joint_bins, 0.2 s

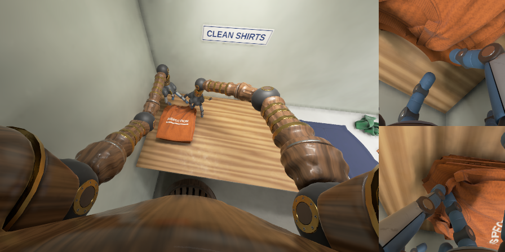R joints 12 70 -106 59 80 -55 -83, 796 33 906, 12 16 -98, -72 70 3, 0, tips 0 -5 181, 116 0 177, 0 12 184, -116 0 177. L joints 5 43 -9 53 12 -99 -10, 814 224 935, -7 -9 -99, -97 23 5, 41, tips 0 30 179, 146 0 157, 0 -30 179, -146 0 158. Torso joints 543. Base. Head 5 60. Camera 105 7 1770, 49 4 -87, 9 -100 0

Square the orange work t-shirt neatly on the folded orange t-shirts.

128 128 127 135 124 128 133 0 128 128 128 128 128 128 128 128 128 128 128 128 132 119 128 144 127 121 129 53 128 128 128 128 128 128 128 128 128 128 128 128 128 136 127 125 128 128
